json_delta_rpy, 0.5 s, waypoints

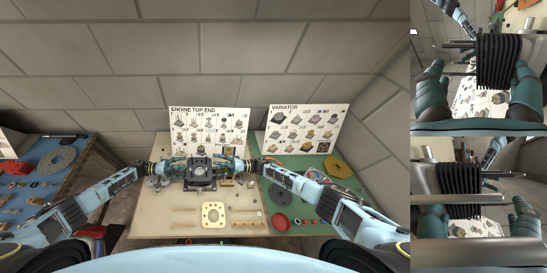R 422 -48 929, 0 100 2, 0 -2 100, 112, tips 18 -67 131, 19 66 131, -19 66 131, -19 -66 131. L 409 92 930, 0 -100 3, 1 -3 -100, 112, tips 19 70 129, 19 -66 131, -19 -66 131, -19 70 129. Base. Head 0 52. Camera 130 -2 1526, 62 0 -79, 0 -100 0

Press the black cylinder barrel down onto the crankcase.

{"right": {"position": {"x": -0.9, "y": 7.6, "z": -1.6}, "rotation": {"roll": 1.0, "pitch": -0.1, "yaw": -0.3}, "thumb": {"thumb_x": 0.0, "thumb_y": 0.3, "thumb_z": 0.2}, "index": {"index_x": 0.0, "index_y": 0.0, "index_z": 0.2}, "middle": {"middle_x": 0.0, "middle_y": -0.2, "middle_z": 0.2}, "ring": {"ring_x": 0.0, "ring_y": 0.6, "ring_z": 0.2}}, "left": {"position": {"x": -1.5, "y": -2.0, "z": -1.6}, "rotation": {"roll": -0.5, "pitch": 0.3, "yaw": -0.1}, "thumb": {"thumb_x": 0.0, "thumb_y": -4.6, "thumb_z": 1.4}, "index": {"index_x": 0.0, "index_y": 0.5, "index_z": 0.4}, "middle": {"middle_x": 0.0, "middle_y": 0.6, "middle_z": 0.1}, "ring": {"ring_x": 0.0, "ring_y": -4.8, "ring_z": 1.8}}, "base": {"forward": 0.1, "left": 0.0, "turn_left": 0.0}}
